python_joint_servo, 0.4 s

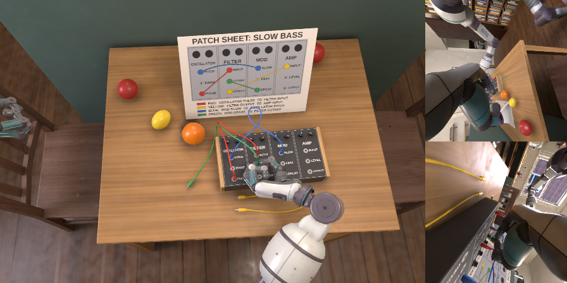R joints 42 36 27 88 104 -97 -150, 682 -505 102, 85 44 -30, -47 88 -6, 0, tips 22 46 132, 27 70 135, 9 56 78. L joints 102 68 -68 118 126 -51 -113, 647 152 250, 58 -50 -64, 65 76 0, 12, tips 24 -35 133, 26 -81 135, 9 -55 93. Torso joints 369. Base. Camera 332 -433 1154, 34 7 -94, 19 -98 0
right.servo_j([0.732, 0.625, 0.475, 1.532, 1.810, -1.694, -2.620])
right.gripper.move(0.000)
right.move_thumb(0.022, 0.046, 0.132)
right.move_index(0.027, 0.070, 0.135)
right.move_middle(0.009, 0.056, 0.078)
left.servo_j([1.782, 1.194, -1.190, 2.062, 2.208, -0.894, -1.971])
left.gripper.move(0.012)
left.move_thumb(0.024, -0.035, 0.133)
left.move_index(0.026, -0.081, 0.135)
left.move_middle(0.009, -0.055, 0.093)
torso.move(0.369)
base.move(0.000, 0.000, 0.000)

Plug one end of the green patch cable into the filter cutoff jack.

right.servo_j([0.730, 0.623, 0.473, 1.526, 1.807, -1.693, -2.627])
right.move_thumb(0.024, 0.054, 0.129)
right.move_index(0.029, 0.061, 0.129)
